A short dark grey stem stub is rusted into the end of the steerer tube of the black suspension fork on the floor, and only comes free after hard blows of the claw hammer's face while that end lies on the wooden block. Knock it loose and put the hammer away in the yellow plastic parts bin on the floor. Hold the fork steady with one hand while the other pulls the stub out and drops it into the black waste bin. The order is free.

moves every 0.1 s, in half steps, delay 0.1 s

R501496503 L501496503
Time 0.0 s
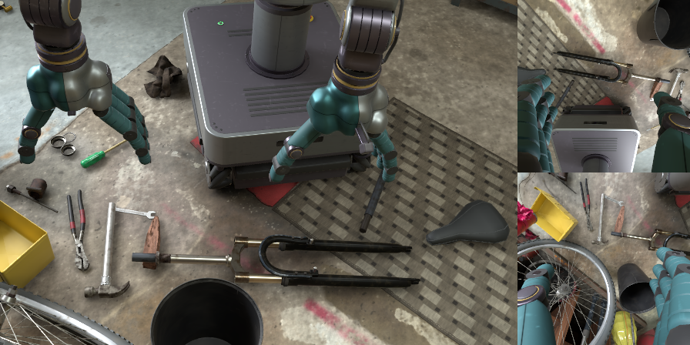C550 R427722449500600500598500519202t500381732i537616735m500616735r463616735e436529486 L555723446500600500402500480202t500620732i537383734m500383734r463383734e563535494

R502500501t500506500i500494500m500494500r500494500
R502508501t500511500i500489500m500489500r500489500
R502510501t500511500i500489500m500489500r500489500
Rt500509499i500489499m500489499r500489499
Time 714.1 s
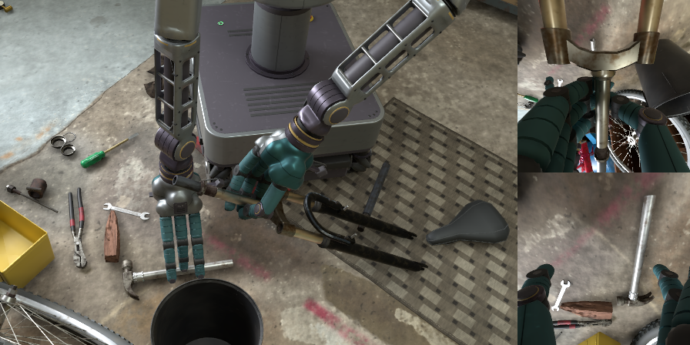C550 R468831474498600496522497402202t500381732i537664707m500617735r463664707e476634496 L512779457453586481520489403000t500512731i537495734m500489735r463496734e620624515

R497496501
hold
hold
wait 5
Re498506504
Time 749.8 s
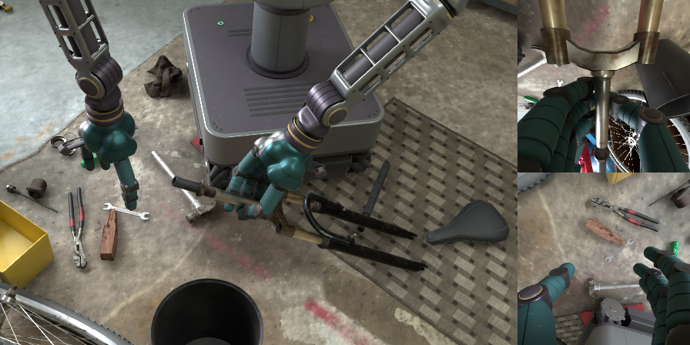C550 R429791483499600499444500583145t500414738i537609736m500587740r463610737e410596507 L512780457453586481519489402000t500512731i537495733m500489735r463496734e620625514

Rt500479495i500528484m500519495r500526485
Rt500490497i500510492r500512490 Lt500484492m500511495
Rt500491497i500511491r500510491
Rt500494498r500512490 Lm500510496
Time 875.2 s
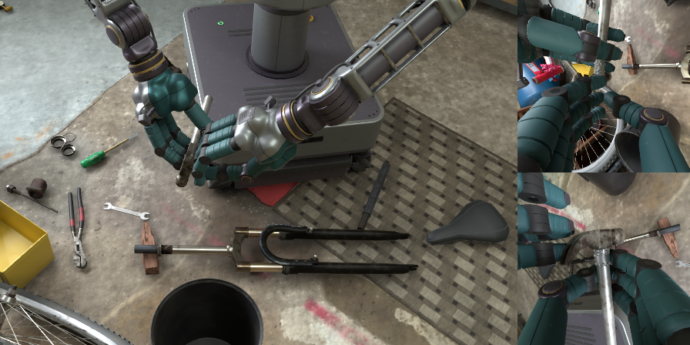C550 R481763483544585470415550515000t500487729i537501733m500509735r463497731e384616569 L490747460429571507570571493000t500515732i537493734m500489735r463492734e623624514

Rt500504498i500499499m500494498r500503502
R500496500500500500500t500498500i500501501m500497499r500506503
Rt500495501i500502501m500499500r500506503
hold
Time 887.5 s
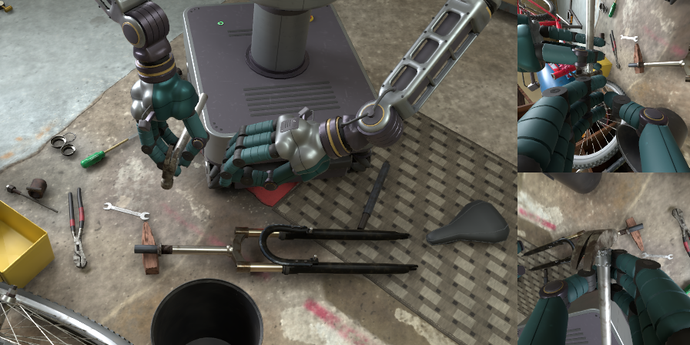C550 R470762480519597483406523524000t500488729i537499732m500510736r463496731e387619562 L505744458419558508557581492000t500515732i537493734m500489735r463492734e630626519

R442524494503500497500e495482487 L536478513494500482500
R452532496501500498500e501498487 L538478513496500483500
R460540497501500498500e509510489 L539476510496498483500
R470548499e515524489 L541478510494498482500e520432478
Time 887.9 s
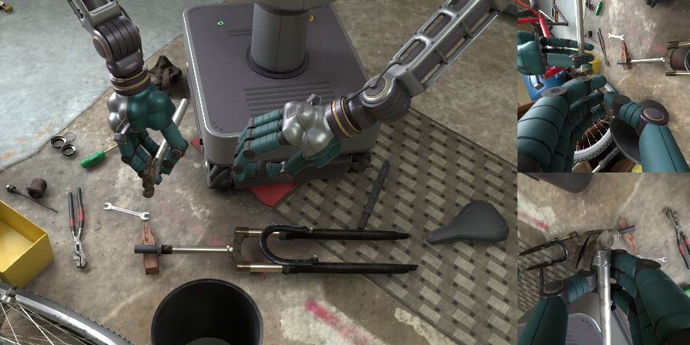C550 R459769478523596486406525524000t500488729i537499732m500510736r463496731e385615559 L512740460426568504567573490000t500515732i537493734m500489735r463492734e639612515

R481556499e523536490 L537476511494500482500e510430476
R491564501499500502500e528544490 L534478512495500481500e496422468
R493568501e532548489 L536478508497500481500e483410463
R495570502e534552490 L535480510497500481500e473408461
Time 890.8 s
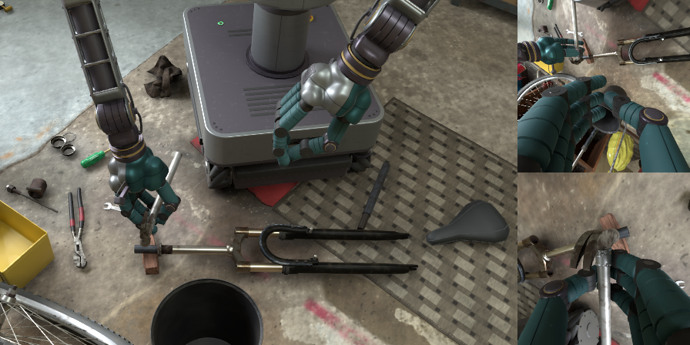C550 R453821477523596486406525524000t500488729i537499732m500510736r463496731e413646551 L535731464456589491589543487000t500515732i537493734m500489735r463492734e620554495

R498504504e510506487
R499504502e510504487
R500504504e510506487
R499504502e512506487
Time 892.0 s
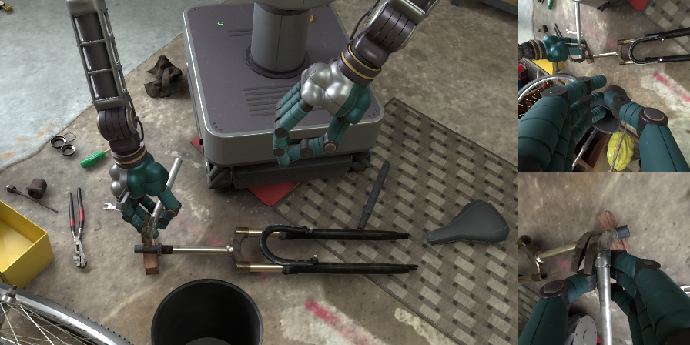C550 R453828478523596486406525524000t500488729i537498732m500510736r463496731e419650548 L535731464456589491589543487000t500515732i537493734m500489735r463492734e620554495

Ri500499500r500498499e498498499
Ri500498499r500499499
R499494502
hold
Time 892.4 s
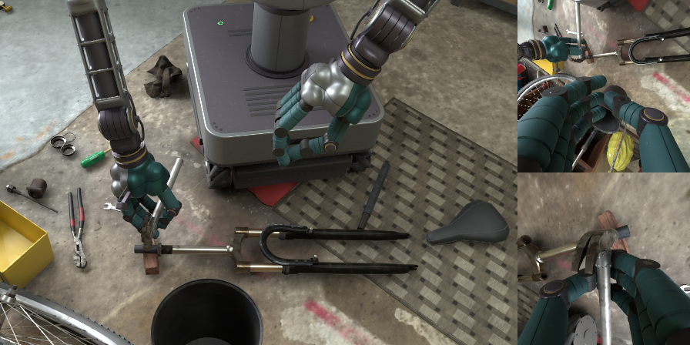C550 R453827478523596486406525524000t500488729i537498732m500510736r463496730e419649549 L535731464456589491589543487000t500515732i537493734m500489735r463492734e620554495

Rr500499500
R500490500r500499500
R500480500
R498464499
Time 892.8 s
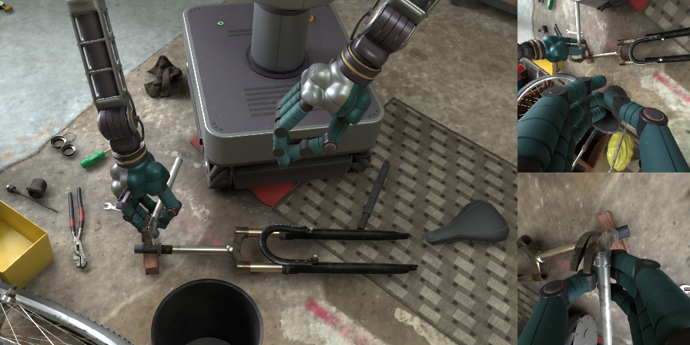C550 R453827478523596486406525524000t500488729i537498732m500510736r463497731e418649549 L535731464456589491589543487000t500515732i537493734m500489735r463492734e620554495

R498442499
R498424499
R500406500i500496498
R502390501
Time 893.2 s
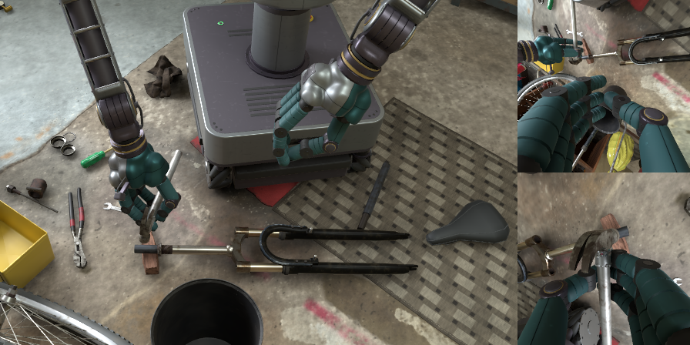C550 R453816478521597485406524524000t500488729i537498732m500510736r463497731e410641548 L535731464456589491589543487000t500515732i537493734m500489735r463492734e620554495

R502378501e431426511
R501372503e434422514
R503370503e441422513
R504370502e447420508
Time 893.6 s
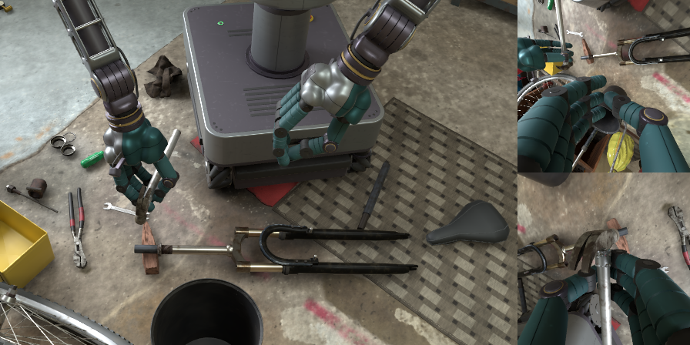C550 R453793478521597485406524524000t500488729i537498732m500510736r463497731e396626551 L535731465456589492589543487000t500515732i537493734m500489735r463492734e620554496

R503382503e456428508
R502396501
R503416503
R502434501
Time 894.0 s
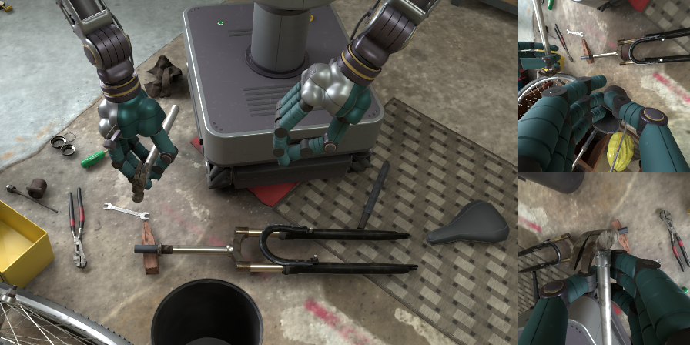C550 R453771478521597485406524524000t500488729i537498732m500510736r463497731e386611555 L535731464456589491589543487000t500515732i537493734m500489735r463492734e620554496

R502462501
R502490501e502502496
R502562501e526550489
R502636501e556600480
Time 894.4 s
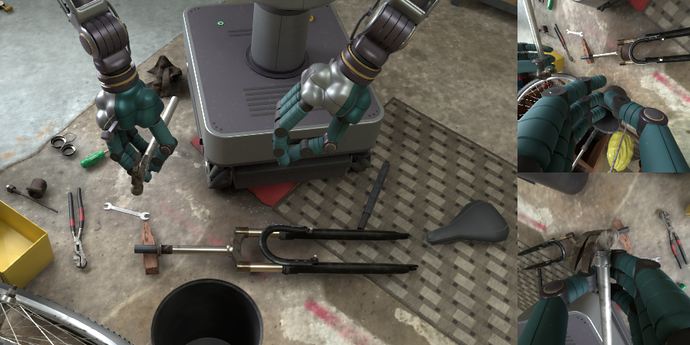C550 R454766478523596487406525524000t500488729i537498732m500510736r463497731e383605554 L535731464456589491589543487000t500515732i537493734m500489735r463492734e620554495

R501684503e580628472
R499668502i500497498e582618479
R497602503e557580493
R497542503e528540505
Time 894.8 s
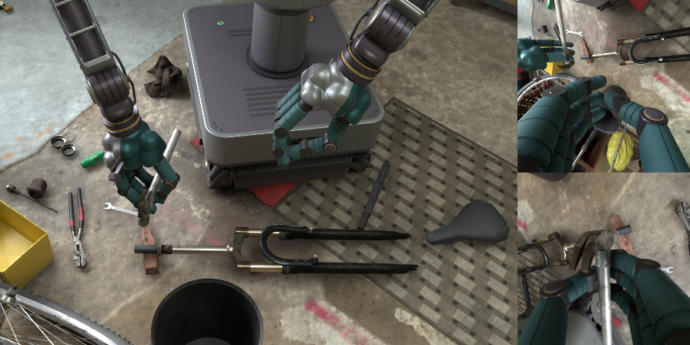C550 R454801477525596488407527524000t500488729i537498732m500510736r463497731e397626548 L535731464456589491590543487000t500515732i537493734m500489735r463492734e620554495

R497512503e513520505
R499512502e513518501
R500514500e513520499
R498514499
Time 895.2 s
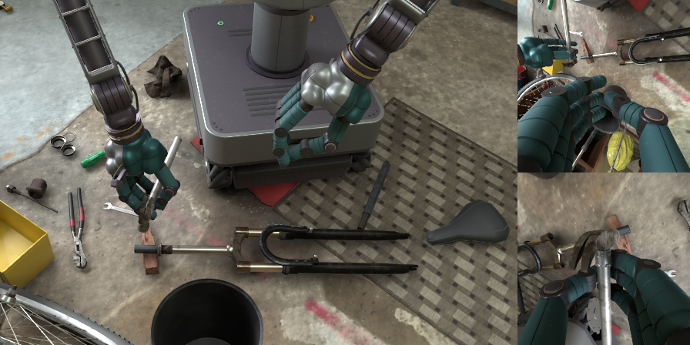C550 R454806478523596487406526524000t500488729i537499732m500510736r463497731e401632548 L535731464456589491589543487000t500515732i537493734m500489735r463492734e620554495

R498512499
R500512500
R502512501
R499514502
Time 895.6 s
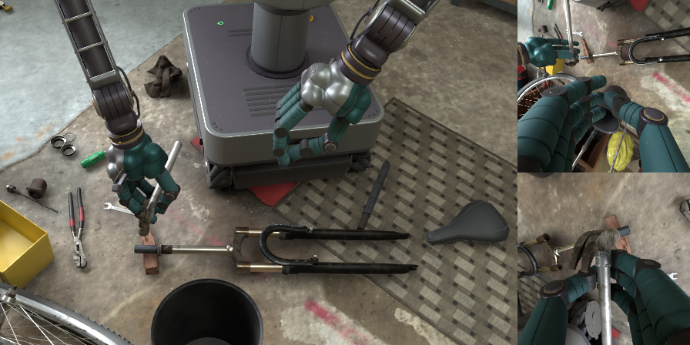C550 R454810478523596486406526524000t500488729i537499732m500510736r463497731e404635548 L535731464456589491589543487000t500515732i537493734m500489735r463492734e620554495

R497514501
R497512501
R500512500
R500512500
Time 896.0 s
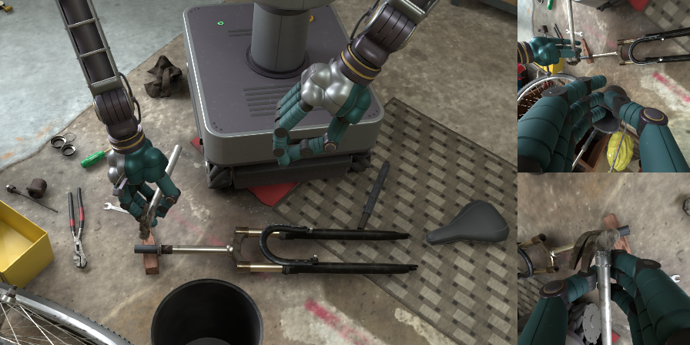C550 R453814478523596486406526524000t500488729i537499732m500510736r463497731e407638547 L535731464456589491589543487000t500515732i537493734m500489735r463492734e620554495

R498512499
R498512499
R500514500
R502514501
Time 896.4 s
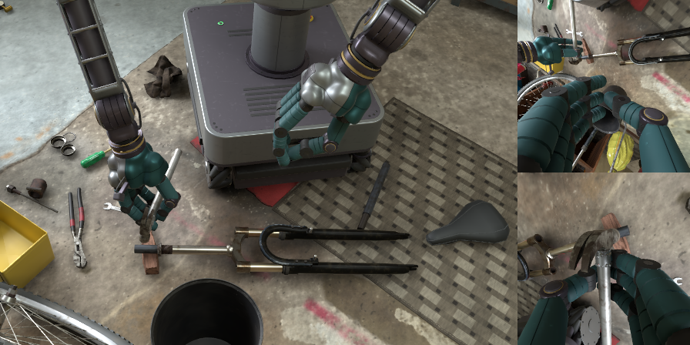C550 R453818478523596486406526524000t500488729i537499732m500510736r463497731e410640547 L535731464456589491589543487000t500515732i537493734m500489735r463492734e620554495

R497514501
R497512501
R499512502r500498499
R498512499
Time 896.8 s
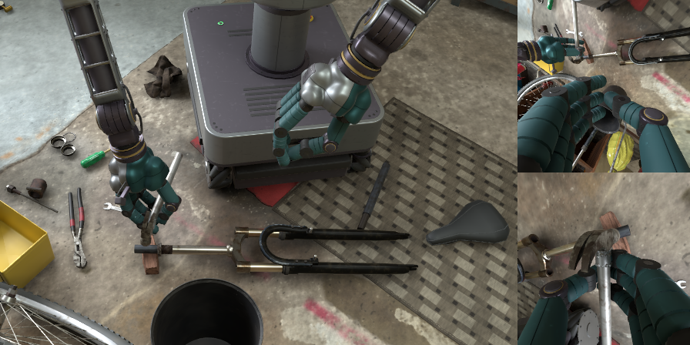C550 R454822478523596486406526524000t500488729i537499732m500510736r463497731e413644546 L535731464456589491589543487000t500515732i537493734m500489735r463492734e620554495

R500514500
R500514500
R498514499e522516494
R498514499499500502500e523516490
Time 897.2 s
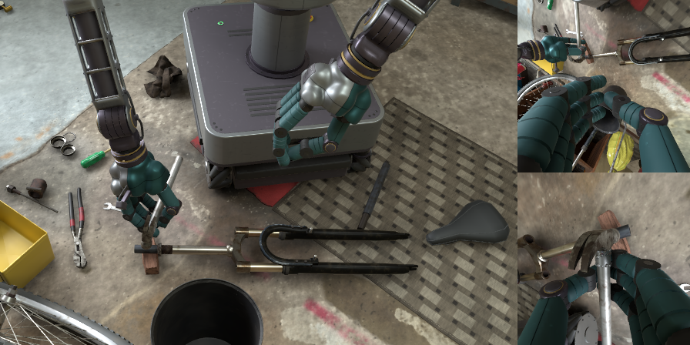C550 R453826478523596486406526524000t500488729i537499732m500510736r463496731e417647547 L535731464456589491589543487000t500515732i537493734m500489735r463492734e620554495

R499514502e523516490
R499514502e523516490
R500518500r500499499e528518490
R502518501e530518491
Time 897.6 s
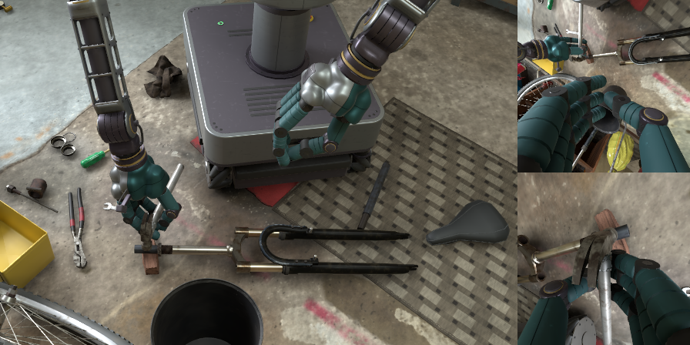C550 R453830478523596486406526523000t500489729i537495730m500510736r463496731e421650546 L535731464456589491589543487000t500515732i537493734m500489735r463492734e620554495

R500516500e531516489
R497514501r500498499e529512486
R503516503500500500500e532512481
R508516507503500499500t500511495e533506468
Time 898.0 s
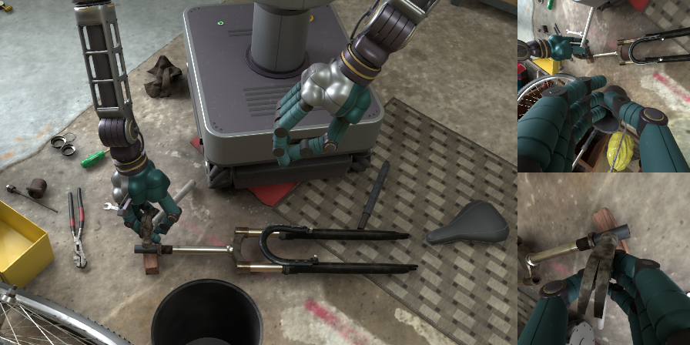C550 R453835478523596486406526524000t500489729i537495730m500510736r463498731e427653545 L535731464456589491589543487000t500515732i537493734m500489735r463492734e620554495

R508518507t500507497i500502502m500488496r500500501e537502457
R497506497499500502500t500509496i500505501m500490495r500505501e527490450
R492470493t500511495m500489495r500504500e479458450
R492432494t500512494i500502499m500488494r500502499e436424450
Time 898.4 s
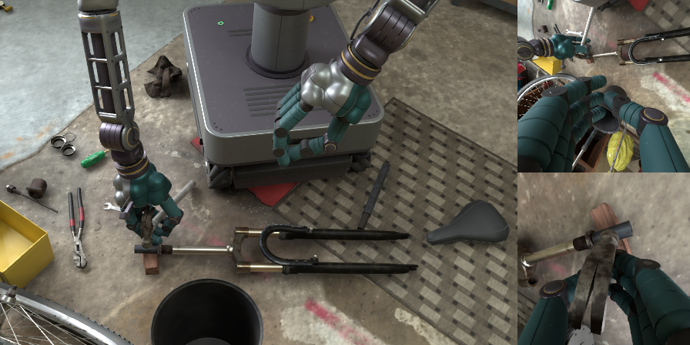C550 R454838478524596486407527524000t500488729i537497731m500511736r463498731e432654538 L535731464456589491589543487000t500515732i537493734m500489735r463492734e620554495

R496418500i500496499m500485494r500496499e430412450
R504424502r500493498e449424455
R504430500e465438460
R504440500e475448466
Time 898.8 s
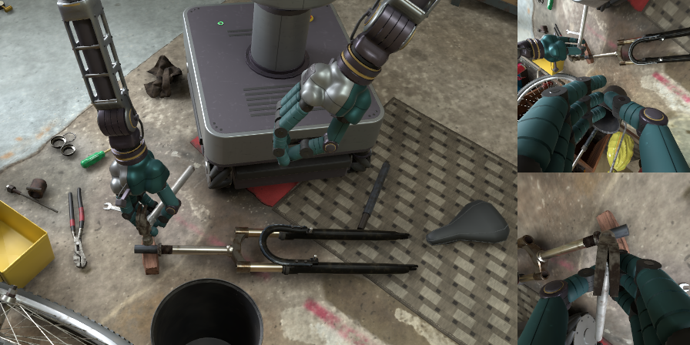C550 R453824478522596484406525524000t500489729i537498731m500511735r463500732e420637527 L535731464456589491589543487000t500515732i537493734m500489735r463492734e620554495

R504450500503498499500i500497499e483460473
R506464502e489476485
R504474502e492488494
R501482503e492498503
